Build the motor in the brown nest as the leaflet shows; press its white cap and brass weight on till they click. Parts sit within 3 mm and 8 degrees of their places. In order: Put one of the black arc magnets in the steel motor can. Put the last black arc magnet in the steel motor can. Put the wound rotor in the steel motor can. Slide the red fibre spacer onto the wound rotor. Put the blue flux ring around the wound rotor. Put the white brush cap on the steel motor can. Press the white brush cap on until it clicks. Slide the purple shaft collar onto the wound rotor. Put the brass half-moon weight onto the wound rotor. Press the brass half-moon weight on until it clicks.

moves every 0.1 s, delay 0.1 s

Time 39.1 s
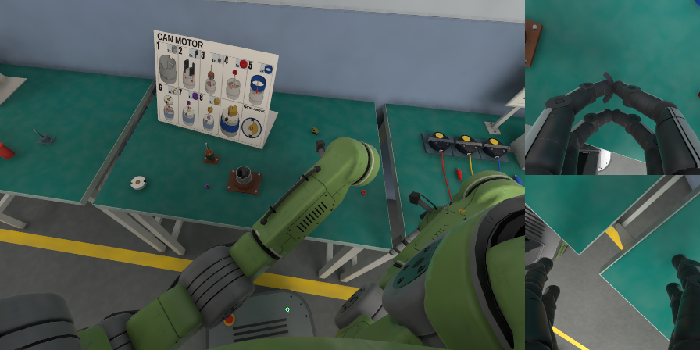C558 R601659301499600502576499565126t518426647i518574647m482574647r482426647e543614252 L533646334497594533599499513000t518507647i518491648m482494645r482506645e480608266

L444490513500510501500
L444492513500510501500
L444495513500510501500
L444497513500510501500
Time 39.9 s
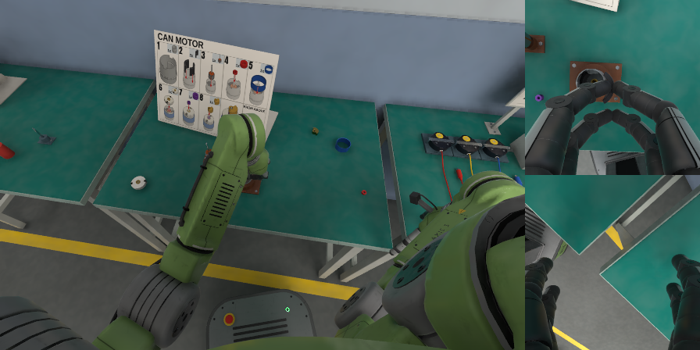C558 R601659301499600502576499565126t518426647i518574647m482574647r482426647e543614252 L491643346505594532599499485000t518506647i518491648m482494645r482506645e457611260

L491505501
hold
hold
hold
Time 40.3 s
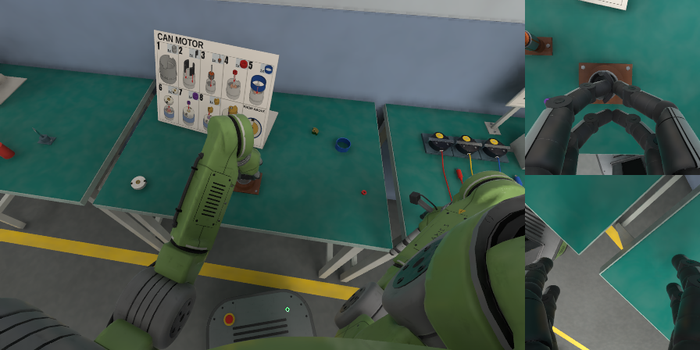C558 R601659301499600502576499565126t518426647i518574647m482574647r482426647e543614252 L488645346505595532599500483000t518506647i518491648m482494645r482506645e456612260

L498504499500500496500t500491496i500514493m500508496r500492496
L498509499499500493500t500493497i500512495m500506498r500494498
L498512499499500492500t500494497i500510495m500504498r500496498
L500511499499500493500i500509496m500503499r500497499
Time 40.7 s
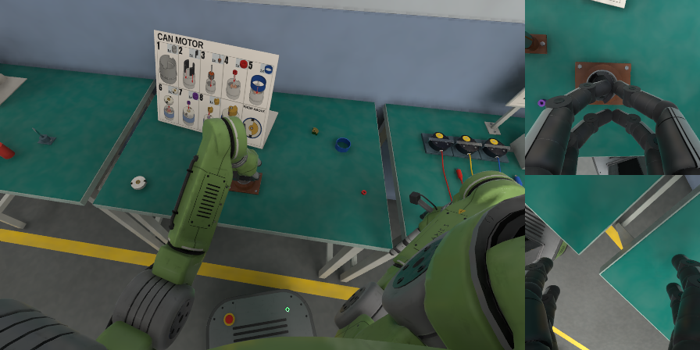C558 R601659301499600502576499565126t518426647i518574647m482574647r482426647e543614252 L488647346511594531598494483000t518507647i518491648m482494646r482506646e455613259

L501509499500500495500t500494498
L503508499t500495498i500508497m500503499r500497499
L502508498m500502499r500498499
L501508499i500507497
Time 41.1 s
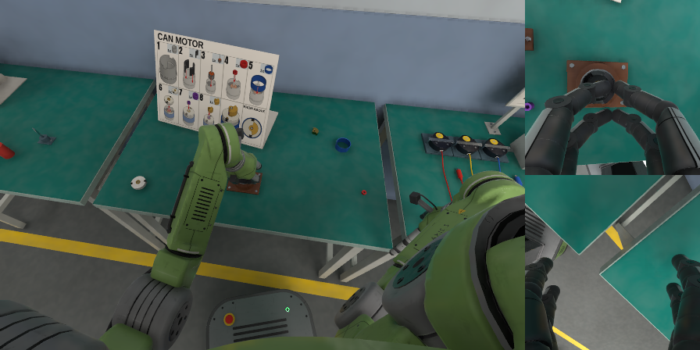C558 R601659301499600502576499565126t518426647i518574647m482574647r482426647e543614252 L489651346516594531598488483000t518507648i518491647m482493646r482506646e454616258

L501507499501500503500
L501507499501500506500m500502499r500498499
L501507498501500507500
L501507499501500506500
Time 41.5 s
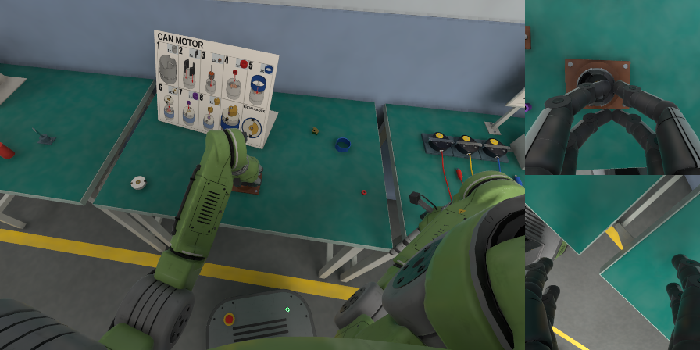C558 R601659301499600502576499565126t518426647i518574647m482574647r482426647e543614252 L489654346511594532598494483000t518507648i518491647m482493646r482507646e454617258

L501509499501500504500t500495498
L500510499500500503500
L500507499
hold
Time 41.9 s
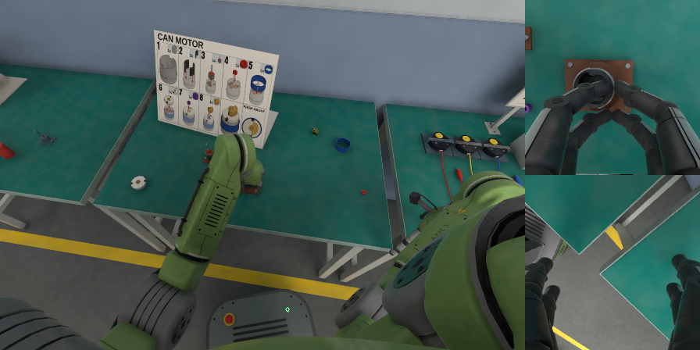C558 R601659301499600502576499565126t518426647i518574647m482574647r482426647e543614252 L489657346506594533599499483002t519508647i518490648m482493646r482507646e455617258

hold
L499502498
Lt500497499i500506498m500501500r500499500
Lt500499500i500502500
Lt500501500i500499500m500499500r500501500
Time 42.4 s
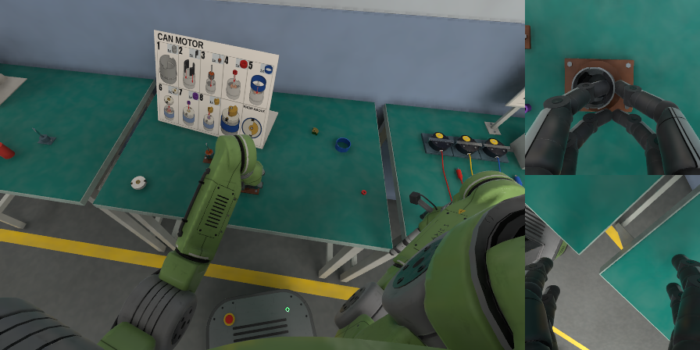C558 R601659301499600502576499565126t518426647i518574647m482574647r482426647e543614252 L489657346506594533599500483002t519508648i518490648m482493646r482507646e455618257

Li500499500m500499500r500501500
Lt500502500i500498500m500498500r500502500
Lt500502500i500498500m500497500r500503500
Lt500506499i500496499m500495500r500505500
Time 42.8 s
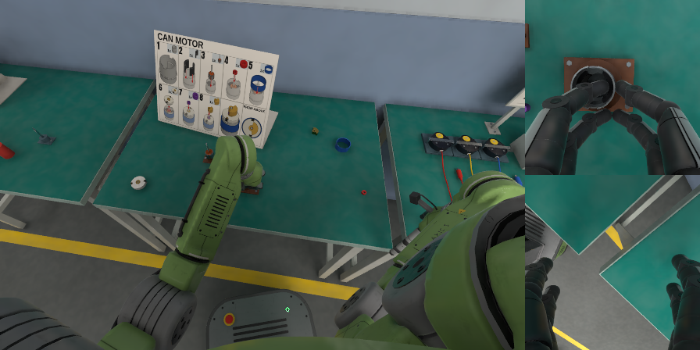C558 R601659301499600502576499565126t518426647i518574647m482574647r482426647e543614252 L489658346506594532599500483006t519510648i518488648m482492646r482508646e455618257

Lt500504499i500498499m500496500r500504500
Lt500502499i500500499
hold
hold
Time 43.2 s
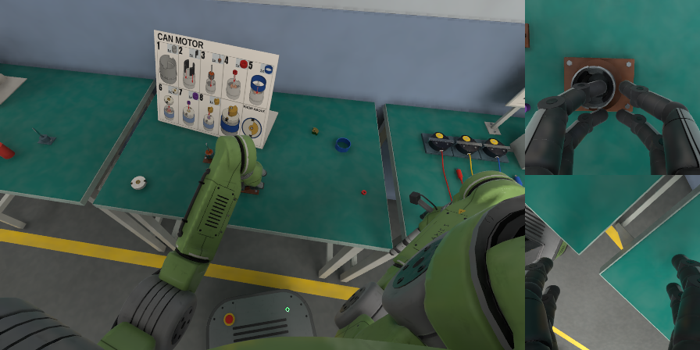C558 R601659301499600502576499565126t518426647i518574647m482574647r482426647e543614252 L489658346506594532599500483012t519514647i518486647m482487646r482513646e455618257

L500499499
L501499499
hold
L501499499
L500494499
L500487499
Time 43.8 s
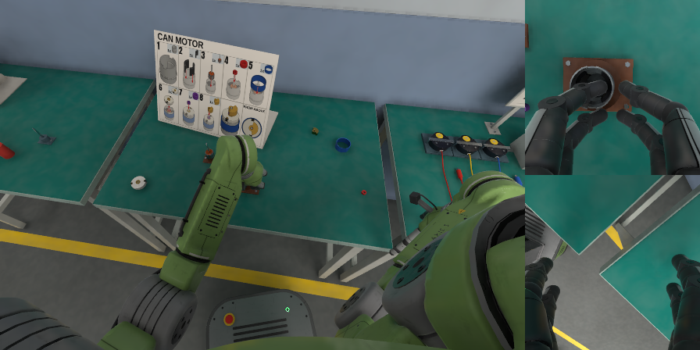C558 R601659301499600502576499565126t518426647i518574647m482574647r482426647e543614252 L490658346506594532599500483012t519514647i518486647m482487646r482513646e455618257

L499479499
L499474499
L499476499
L500482499
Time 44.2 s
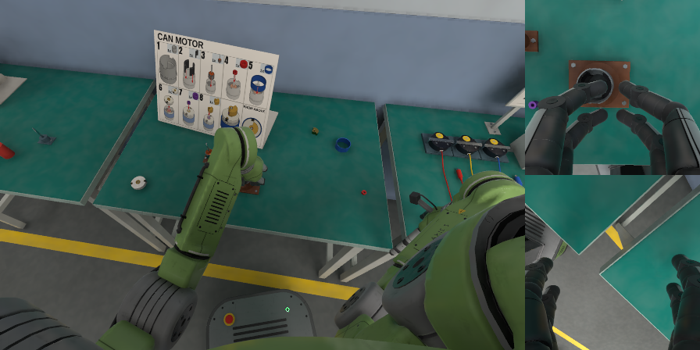C558 R601659301499600502576499565126t518426647i518574647m482574647r482426647e543614252 L490650346506594532599499483012t519514647i518486647m482487646r482513646e456615258

L500490500
hold
hold
hold
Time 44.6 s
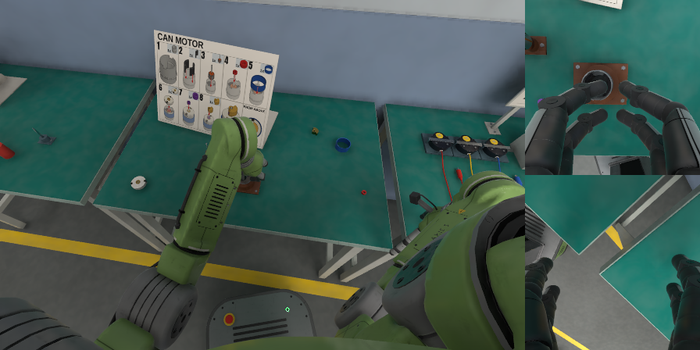C558 R601659301499600502576499565126t518426647i518574647m482574647r482426647e543614252 L490646346506594532599499483012t519514647i518486647m482487646r482513646e456613260

Lm500499501r500501501
Lt500508503i500492502m500491503r500509503
Lt500528506i500472505m500471506r500529506
Lt500543504i500452503m500452503r500548503
Lt500548497i500449497m500449497r500551497
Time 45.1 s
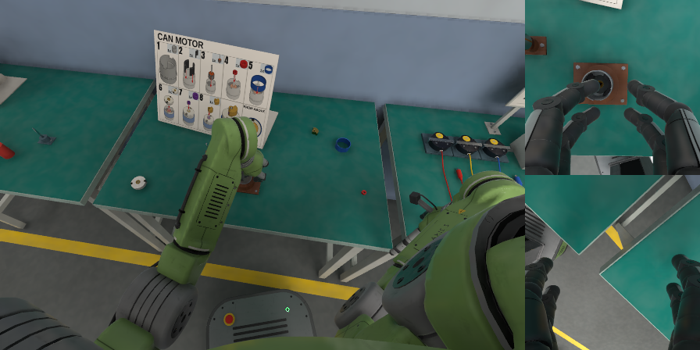C558 R601659301499600502576499565126t518426647i518574647m482574647r482426647e543614252 L490646346506594532599500483045t519531652i518470651m482470652r482530652e456613260

Li500464494
Lt500520495i500482495m500482495r500518495
hold
hold
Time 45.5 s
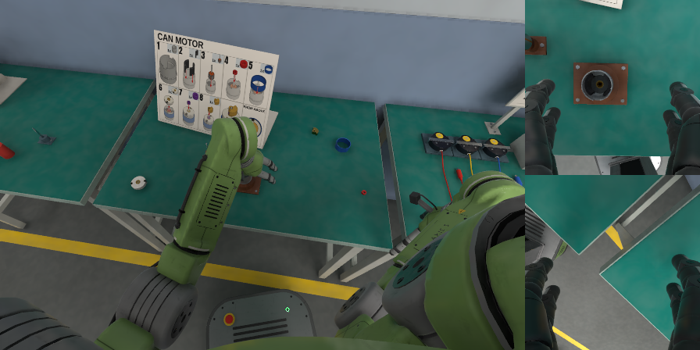C558 R601659301499600502576499565126t518426647i518574647m482574647r482426647e543614252 L490646346506594532599500483126t519574647i518427647m482427647r482573647e456613260

L499498499t500496500i500502500m500502500r500498500
L498496500t500489500i500508500m500508500r500492500
L496495503t500487500i500512500m500511500r500489500
L494495505t500490499i500511499m500510499r500490499
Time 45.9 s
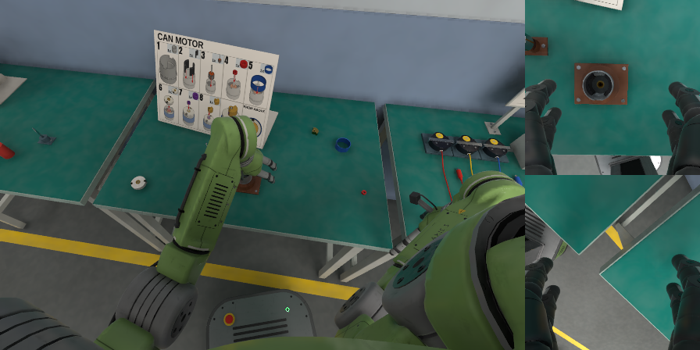C558 R601659301499600502576499565126t518426647i518574647m482574647r482426647e543614252 L489645346506594532599500483120t519568647i518432647m482432648r482568648e456613260

L491495507500499499500t500493499i500510499m500510499r500490499
L489494508t500494500i500511500m500510500r500490500
L487493511501499499500t500495500i500512500m500511500r500489500
L485493513t500494500i500513500m500512500r500488500
